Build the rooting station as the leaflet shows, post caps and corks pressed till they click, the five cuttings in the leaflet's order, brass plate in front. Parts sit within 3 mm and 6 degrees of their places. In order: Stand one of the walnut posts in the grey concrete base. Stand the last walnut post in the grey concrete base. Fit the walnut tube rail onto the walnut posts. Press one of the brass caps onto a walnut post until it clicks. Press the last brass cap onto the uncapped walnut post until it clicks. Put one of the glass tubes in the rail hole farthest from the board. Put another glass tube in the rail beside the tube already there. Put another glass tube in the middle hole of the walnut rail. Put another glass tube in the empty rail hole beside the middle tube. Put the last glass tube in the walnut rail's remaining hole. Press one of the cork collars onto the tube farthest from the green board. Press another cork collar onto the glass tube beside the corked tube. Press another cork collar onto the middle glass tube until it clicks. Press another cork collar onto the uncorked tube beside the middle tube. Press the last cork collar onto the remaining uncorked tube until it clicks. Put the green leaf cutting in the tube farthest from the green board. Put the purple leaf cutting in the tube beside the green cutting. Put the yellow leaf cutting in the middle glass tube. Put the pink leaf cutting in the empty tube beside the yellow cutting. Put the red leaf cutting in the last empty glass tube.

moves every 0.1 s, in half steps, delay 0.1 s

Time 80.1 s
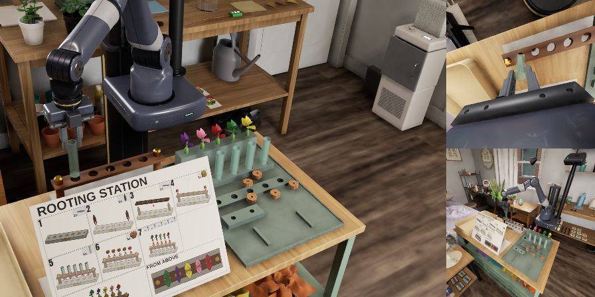C535 R421707531498600502584501554024e444619606

R500518502
R500522502
R500528502
R500540502
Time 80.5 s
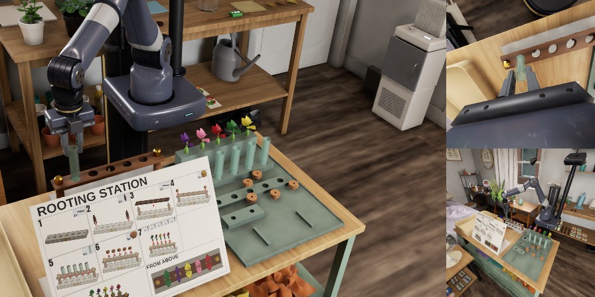C535 R422712532498600502584500554024e444620605

R500550502
R498552502
R498548502
R500542502
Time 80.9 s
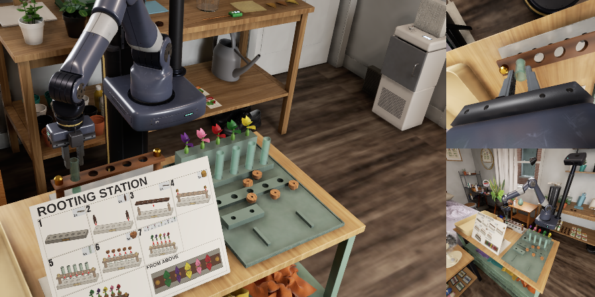C535 R421723532498600502584500554024e443623601

R500534502
R500526502
R500520502
R500510502
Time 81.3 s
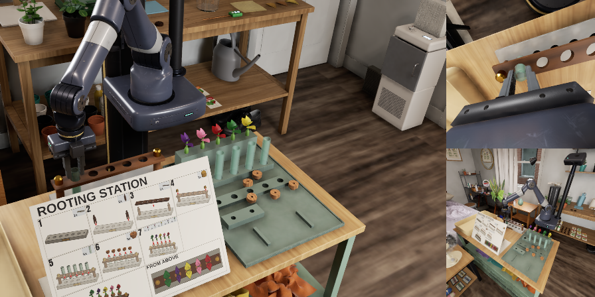C535 R421730532499600501584500554024e442626598

hold
hold
R500498500
hold
hold
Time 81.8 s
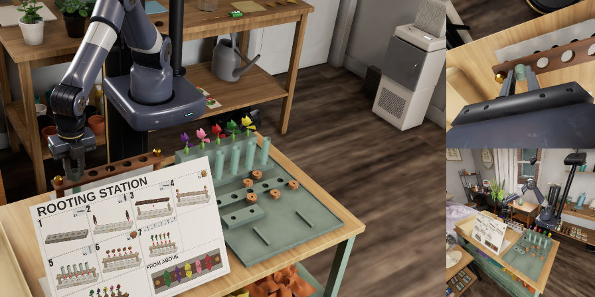C535 R421730532498600501584501554024e441626598

hold
R500500502500500500515
hold
hold
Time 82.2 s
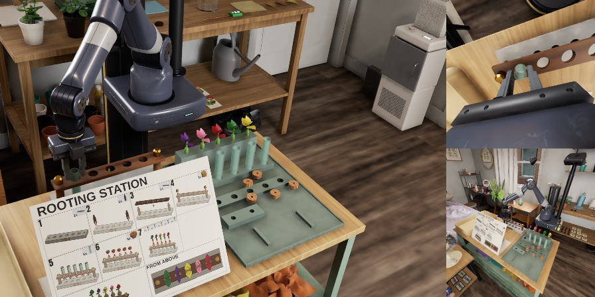C535 R421731532498600502584501554035e441626598

R500498502
hold
R500488502
R500474502
